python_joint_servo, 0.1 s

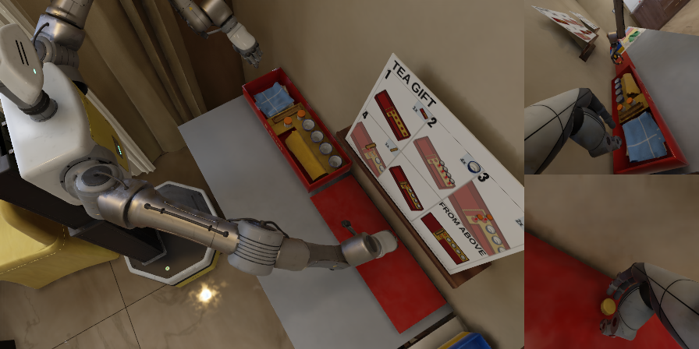R joints 75 66 -137 62 47 7 89, 710 -632 43, 0 0 -100, 99 -17 0, 45, tips 14 20 134, 26 82 135, 7 82 135, -11 44 72. L joints 110 55 -136 110 78 9 7, 670 134 205, 25 -9 -96, -24 96 -15, 7, tips 16 -34 134, 17 -67 136, 7 -47 80, -11 -43 71. Torso joints 759. Base. Camera 334 -673 1169, 14 37 -92, 87 -48 -6
right.servo_j([1.311, 1.158, -2.394, 1.073, 0.821, 0.114, 1.561])
right.gripper.move(0.045)
right.move_thumb(0.014, 0.020, 0.134)
right.move_index(0.026, 0.082, 0.135)
right.move_middle(0.007, 0.082, 0.135)
right.move_ring(-0.011, 0.044, 0.072)
left.servo_j([1.920, 0.955, -2.370, 1.915, 1.357, 0.164, 0.130])
left.gripper.move(0.007)
left.move_thumb(0.016, -0.034, 0.134)
left.move_index(0.017, -0.067, 0.136)
left.move_middle(0.007, -0.047, 0.080)
left.move_ring(-0.011, -0.043, 0.071)
torso.move(0.759)
base.move(0.000, 0.000, 0.000)

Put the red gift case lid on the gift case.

right.servo_j([1.286, 1.154, -2.366, 1.062, 0.820, 0.108, 1.550])
right.gripper.move(0.046)
right.move_thumb(0.014, 0.019, 0.134)
left.move_index(0.017, -0.067, 0.135)
